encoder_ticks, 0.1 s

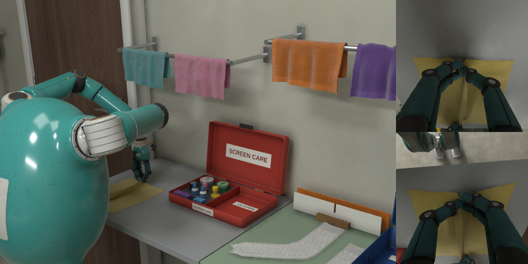R joints 100 3 -96 93 84 -68 22, 263 146 27, 0 0 -100, 2 100 0, 0, tips 0 -6 142, 12 6 144, -12 7 145. L joints 102 44 -114 90 -79 52 -30, 484 139 29, 1 -1 -100, -3 -100 1, 0, tips 0 4 146, 12 -7 147, -12 -7 147. Torso joints 476. Base. Camera -788 -1342 846, 70 64 -31, 67 -74 -4
3187,2085,954,3107,3007,1275,2303,0,0,-6,142,12,6,144,-12,7,145,3203,2546,756,3073,1145,2636,1703,0,0,4,146,12,-7,147,-12,-7,147,476,0,0,2048

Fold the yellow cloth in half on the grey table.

3203,2087,976,3109,3026,1259,2300,0,0,8,135,12,-4,140,-12,-5,139,3219,2565,762,3088,1155,2654,1696,0,0,-19,132,12,11,137,-12,12,137,477,0,0,2048
